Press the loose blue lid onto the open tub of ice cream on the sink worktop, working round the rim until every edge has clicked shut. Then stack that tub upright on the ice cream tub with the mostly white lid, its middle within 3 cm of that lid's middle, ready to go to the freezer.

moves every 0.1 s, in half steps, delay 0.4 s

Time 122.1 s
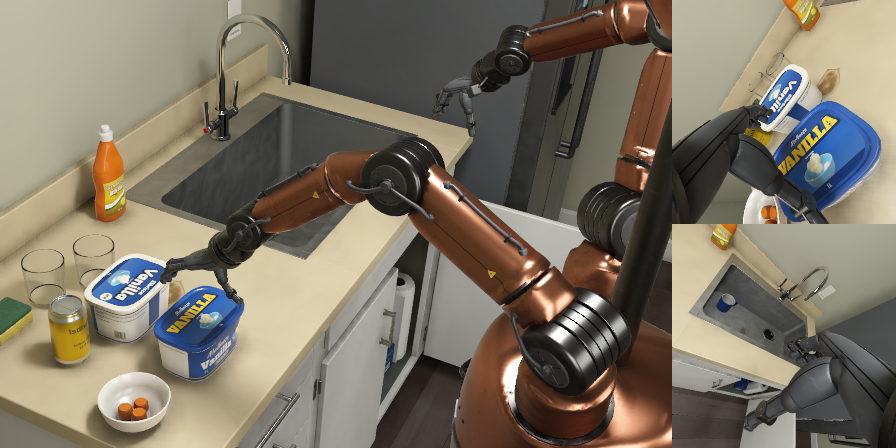C533 R570699647500600500435500576081t513490603i518589604m503590605r489590602e646621590 L458748564500600500590500456081t512531589i517390590m503390591r490389587e534658520

L501542498
L501550498
L500548500
L500540500
L500532500
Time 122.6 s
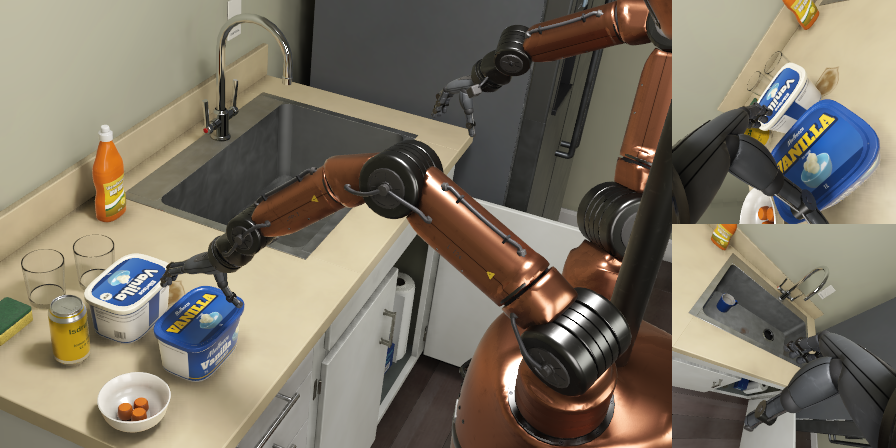C533 R570699647500600500435500576081t513490603i518589604m503590605r489590602e646621590 L458752564500600500590500456081t512531589i517390590m503390591r490389587e534660521

L500518500
hold
hold
hold
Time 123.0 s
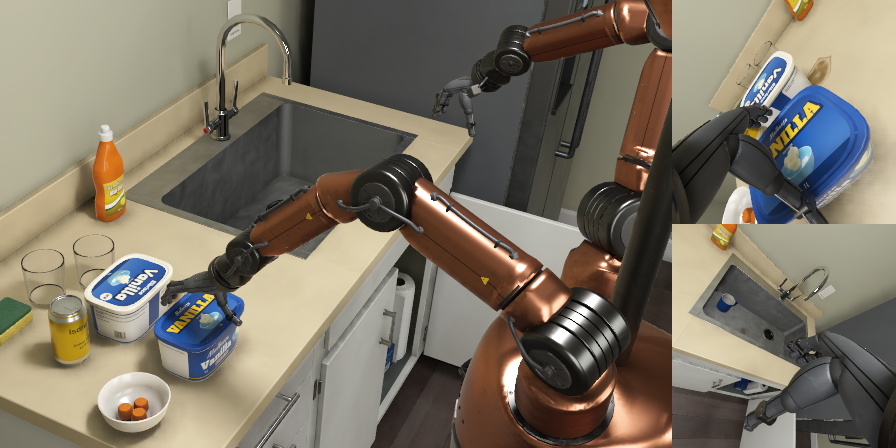C533 R570699647500600500435500576081t513490603i518589604m503590605r489590602e646621590 L458762564500600500590500456081t512531589i517390590m503390591r490389587e531667522

Lt500494506i500512509r500512509
Lt500488509
Li500500499r500509507
Lt500494504i500499498r500499500
Lt500498501i500504502m500502501r500501500
Lt500499499r500503501
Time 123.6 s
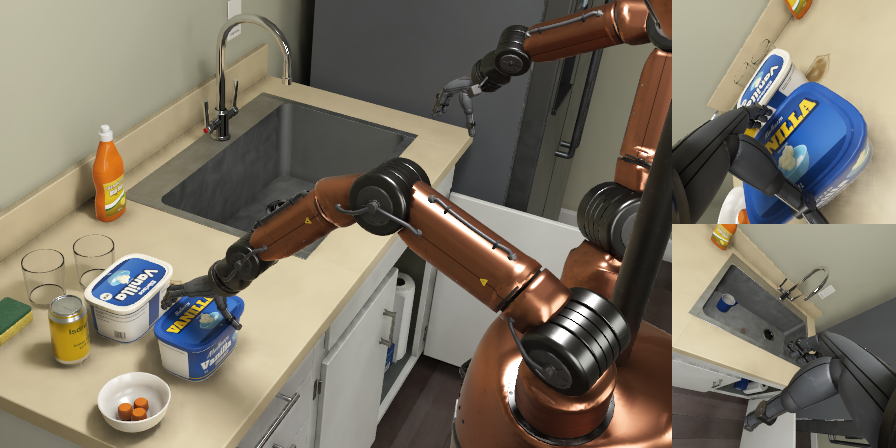C533 R570699647500600500435500576081t513490603i518589604m503590605r489590602e646621590 L458763564500600500590500456081t512530590i517390590m503389591r490391589e531668522

Li500506504m500502501r500503501
Lt500496502m500502501r500501500
Lt500494504
Lt500494504
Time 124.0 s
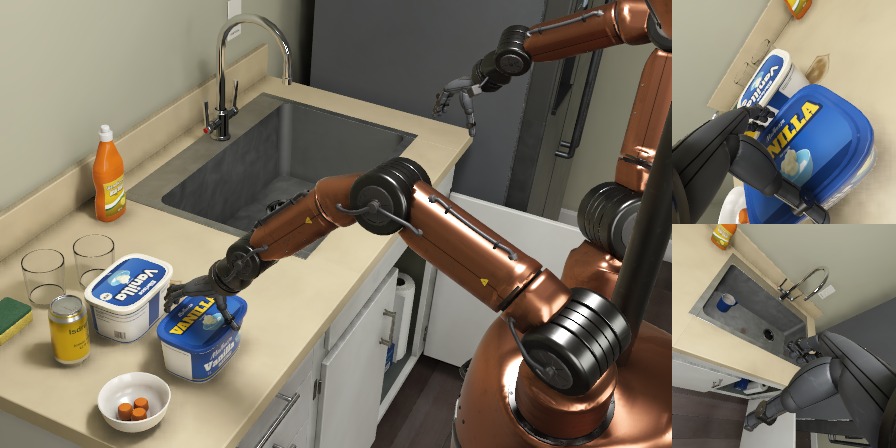C533 R570699647500600500435500576081t513490603i518589604m503590605r489590602e646621590 L458763564500600500590500456081t513526595i517394593m503390591r489395593e531668522

Lm500501501
L503502497500496500500
L508502494500486500500t500497502i500503503
L515504490500478500500
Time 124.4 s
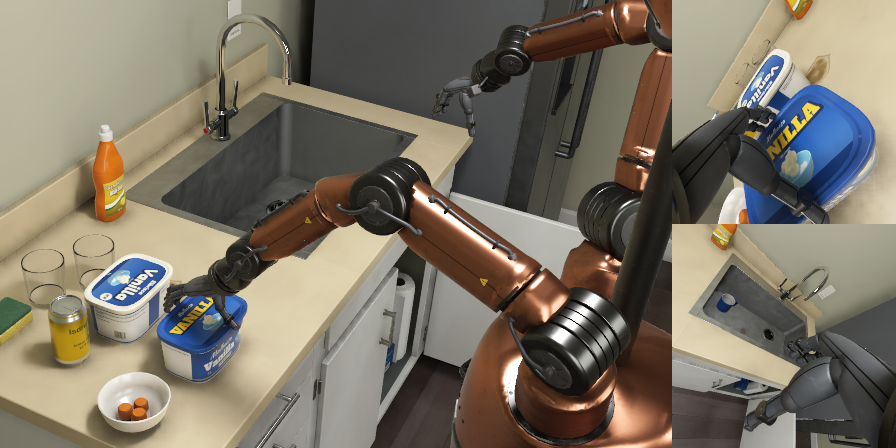C533 R570699647500600500435500576081t513490603i518589604m503590605r489590602e646621590 L458763564500600500590500456081t513526594i518396595m503392592r489396593e531668522

L520502487500470500500
L521502485498466499500t501496502i499506503m500502501
L521502485498464499500
L521502483500462500500t501495503
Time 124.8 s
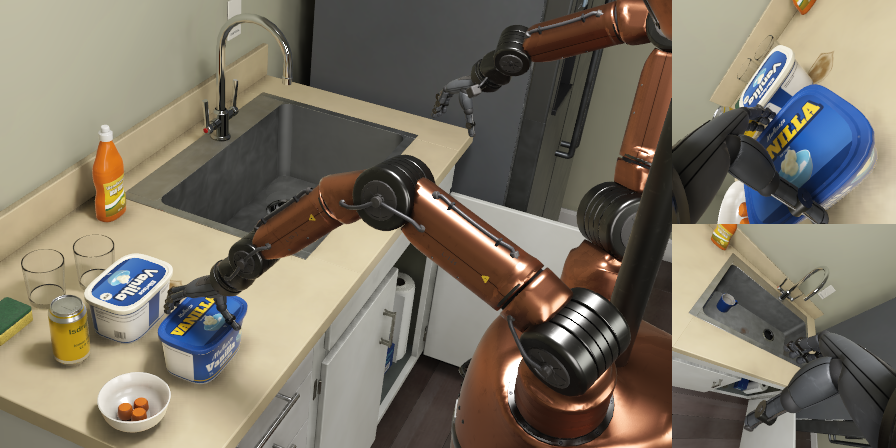C533 R570699647500600500435500576081t513490603i518589604m503590605r489590602e646621590 L459762563500600500592500462081t512525594i518395594m503393593r490395592e532667524

L523502484500462500500i499506503m500501501
L523502484498462499500
L523502484498462499500
L521502485500462500500
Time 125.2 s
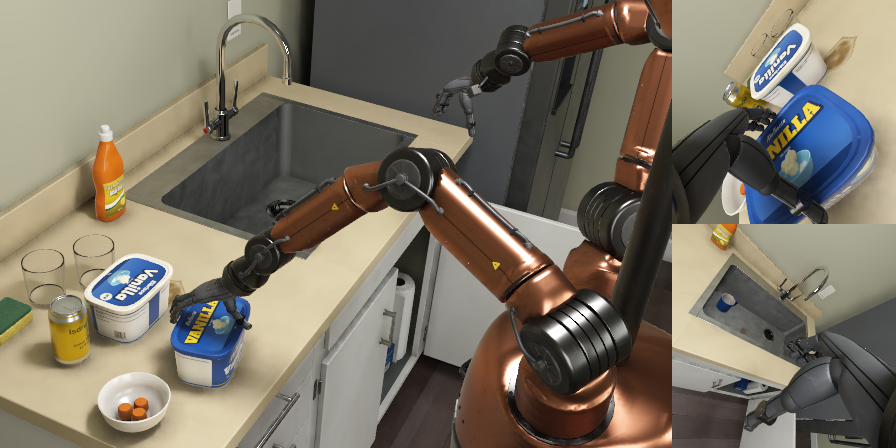C533 R570699647500600500435500576081t513490603i518589604m503590605r489590602e646621590 L463762560500600500599500485081t512524594i518395595m503394594r490395592e541667534

L521502485500462500500
L521502483498462501500
L523500484498462501500t501495503r500503502
L523500485500462500500
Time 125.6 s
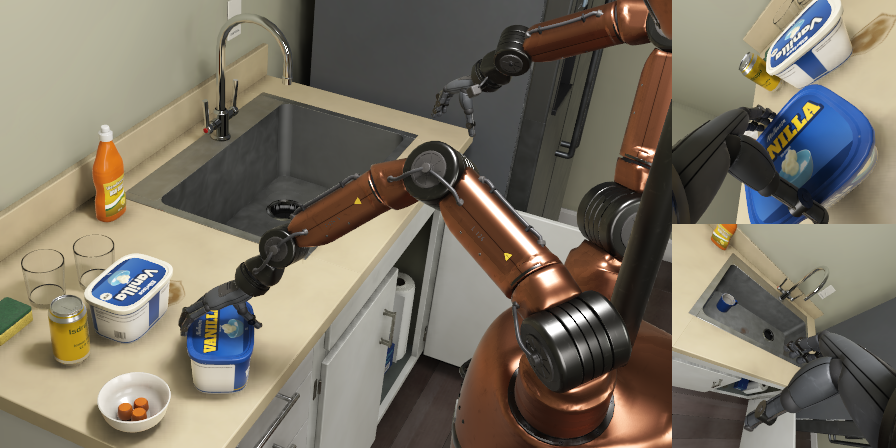C533 R570699647500600500435500576081t513490603i518589604m503590605r489590602e646621590 L467763557500600500599499513081t513524595i518395595m503394594r490395592e551671544

L521500485500464500500
L521502485500464500500
L521502485500462500500
L521500485500462500500
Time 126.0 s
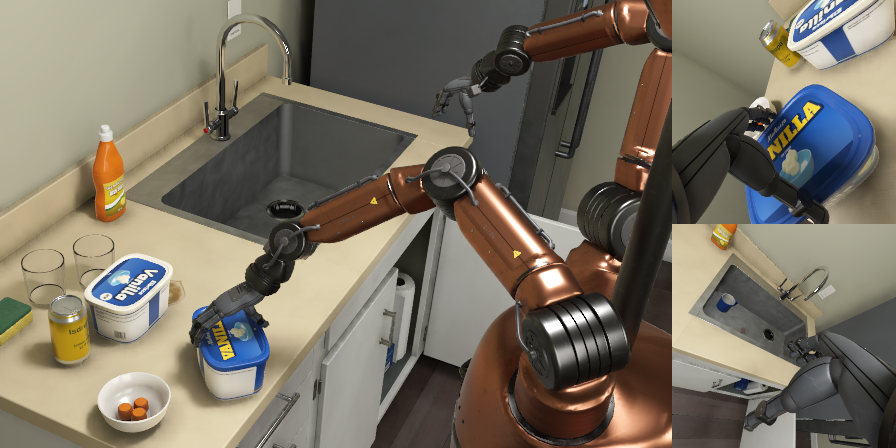C533 R570699647500600500435500576081t513490603i518589604m503590605r489590602e646621590 L472762553500600500591500542081t513524595i518396595m503394594r490396593e561679551

L521500485500462500500
L521502485498464499500t499495503r500503502
L521502485498464499500
L521502485500464500500e501518502
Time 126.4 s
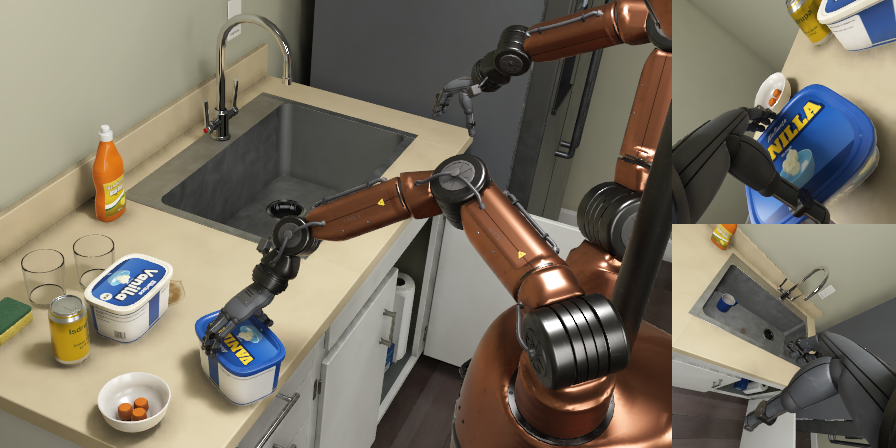C533 R570699647500600500435500576081t513490603i518589604m503590605r489590602e646621590 L475763551500600500578500562081t514524595i518396595m503394594r490396593e564682553

L518500486500468500500e501520502
L515500490500474500500e502512501
L511502491500480500500
L508502494500488500500
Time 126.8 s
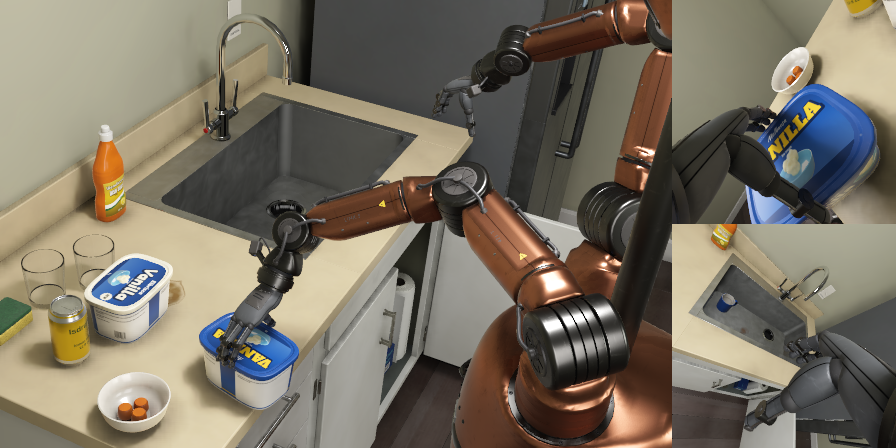C533 R570699647500600500435500576081t513490603i518589604m503590605r489590602e646621590 L479763547500600500559500581081t514525595i518396595m503394594r490396594e565686554

hold
L501500498500498500500
L500500500
hold
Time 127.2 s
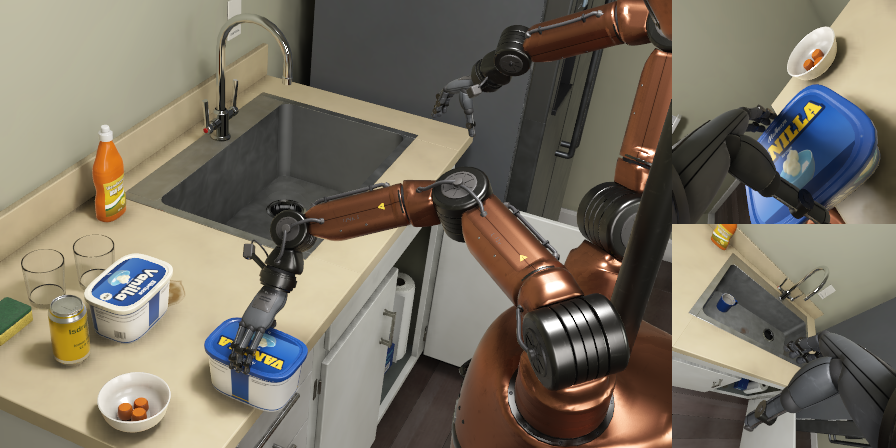C533 R570699647500600500435500576081t513490603i518589604m503590605r489590602e646621590 L482763545500600500543500590081t513525595i518396595m503395594r490396594e565689554

Lt499497502i500502501r500502501
Lt501500500i501500500r501500500
Lt500502498i500498498m500498498r500498498
Lt500503497i500496497m500496497r500495496
Lt501504496i499493494m500496497r500494495
Lt500504496i500495495m500497498r500494495
Li500498497
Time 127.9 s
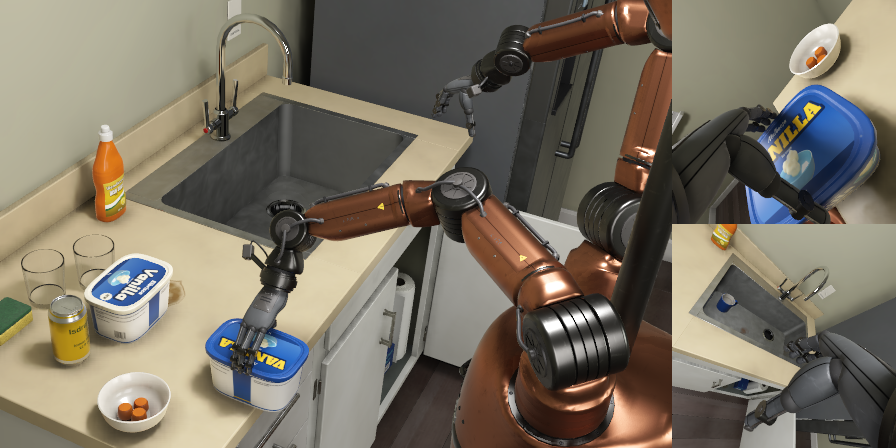C533 R570699647500600500435500576081t513490603i518589604m503590605r489590602e646621590 L482763545500600500542500591081t514526594i518396595m503395594r490396594e564689554

hold
Li500500501
Lt499500500m500499500
hold
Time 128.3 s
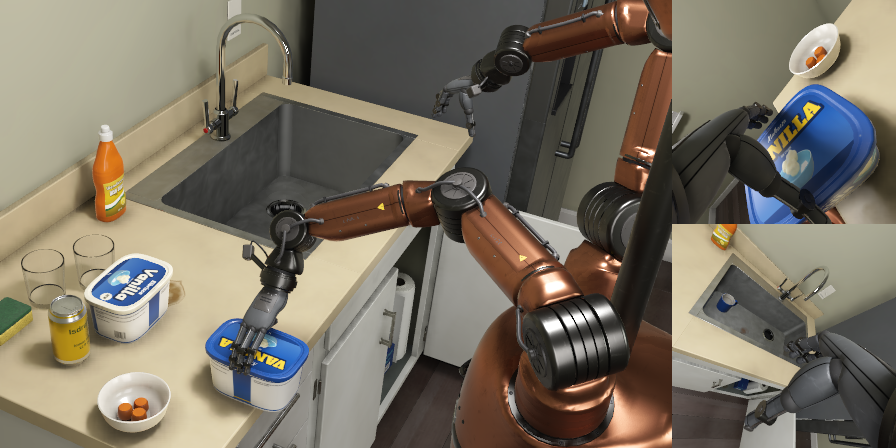C533 R570699647500600500435500576081t513490603i518589604m503590605r489590602e646621590 L482763545500600500542500591081t514530590i518390589m503390591r490389588e564689554

hold
Le494494498
L501500498e489480495
Le484470491
Le480466488
L500488500e485462488
L500462500e494458490
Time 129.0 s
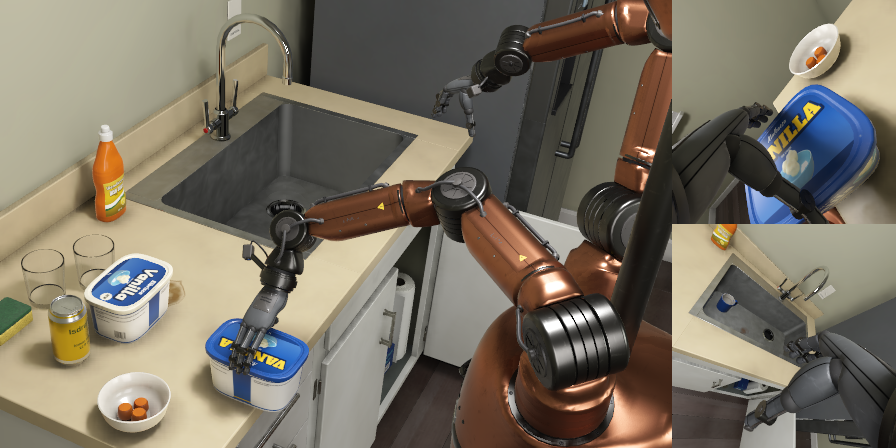C533 R570699647500600500435500576081t513490603i518589604m503590605r489590602e646621590 L482763545500600500542500591081t513531589i518390590m503389591r490388587e563687553

L512450493509494505500e514442494
L534460482528484512500e535426495
L551478474541474515500
L558492468549470518500
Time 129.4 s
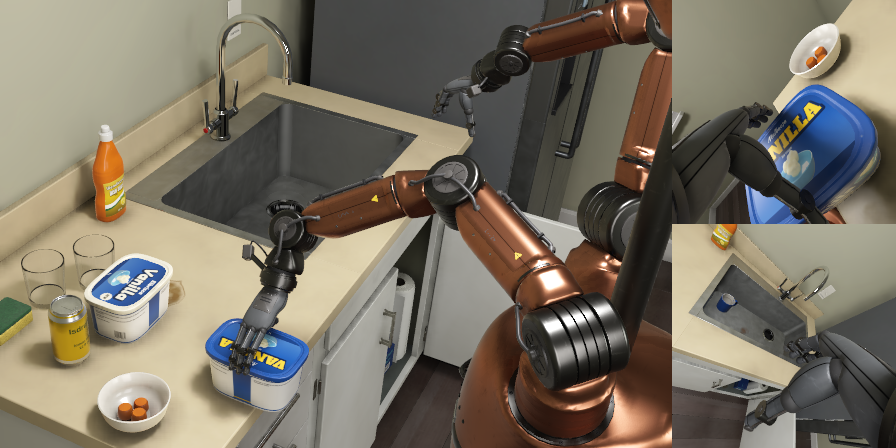C533 R570699647500600500435500576081t513490603i518589604m503590605r489590602e646621590 L482761545500600500542500591081t513531589i518390590m503389591r490388587e561679551

L561498467551468518500
L561500467551466518500
L560502469551468520500
L560504469549470519500
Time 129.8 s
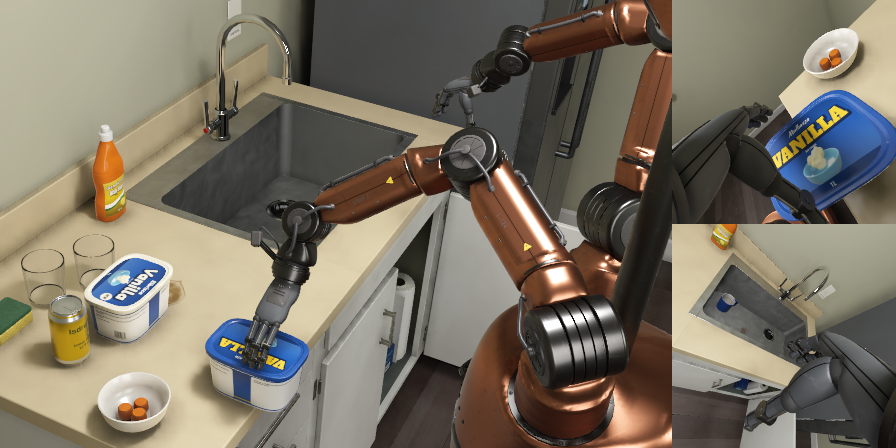C533 R570699647500600500435500576081t513490603i518589604m503590605r489590602e646621590 L490754542490597522530482594081t513531589i518390590m503389591r490388587e568661548

L558506468545470517500
L550504470543470516500e384460346
L541500478545472518500e397498375
L532506490548472521500e407532415
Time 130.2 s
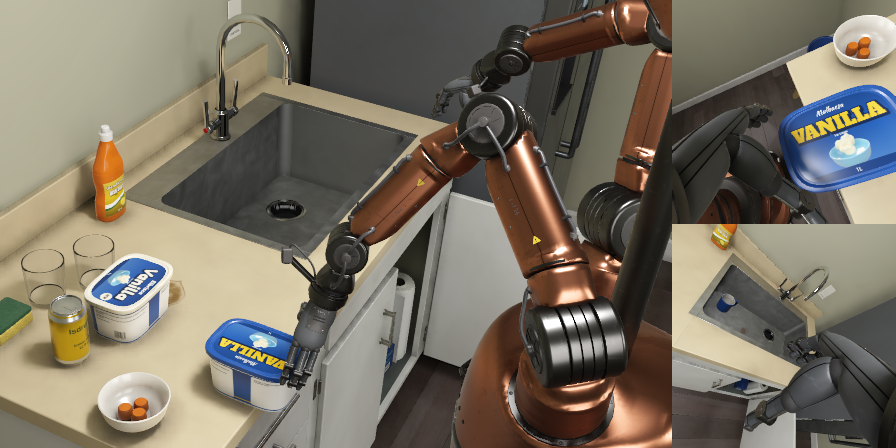C533 R570699647500600500435500576081t513490603i518589604m503590605r489590602e646621590 L500754537471582549515453587081t513531589i518390590m503389591r490388587e567645538

L521516498552470521500e414562452
L508524502552468521500e420584480
L498526506552468521500e426600496
L494528507552468521500e434612505
